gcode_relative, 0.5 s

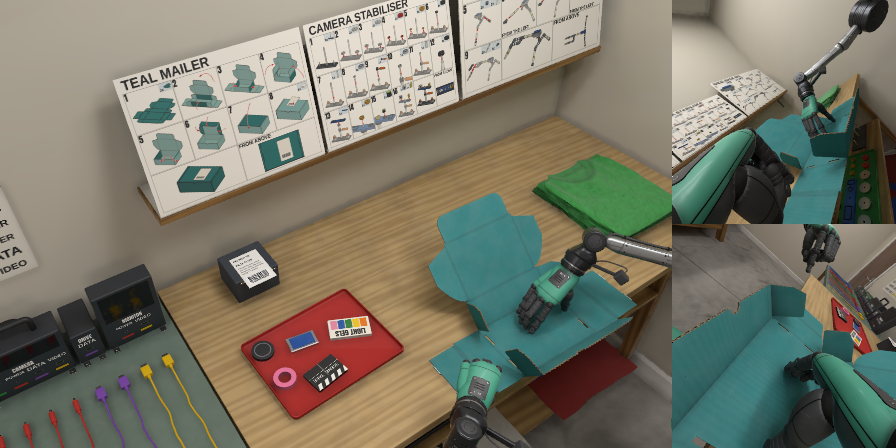R 506 -51 857, 2 0 -100, 1 100 0, 96, tips 15 -12 123, 21 106 124, 4 106 125, -13 107 122, -28 104 102. L 424 247 942, 39 -48 -78, -39 69 -62, 0, tips 21 -44 80, 17 -47 124, 6 -44 74, -10 -40 66, -22 -39 60. Base. Camera -29 888 2019, 63 -40 -66, -55 -83 -2

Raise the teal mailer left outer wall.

T2 G91 G1 X0.0 Y0.0 Z0.0 A0.0 B0.0 C0.0 S84.1
T2 M100 (thumb) -6.0 53.0 43.4
T2 M100 (index) 2.4 -55.0 -0.3
T2 M100 (middle) -2.2 -54.2 50.3
T2 M100 (ring) -3.0 -53.9 55.9
T2 M100 (little) -4.2 -41.7 46.4
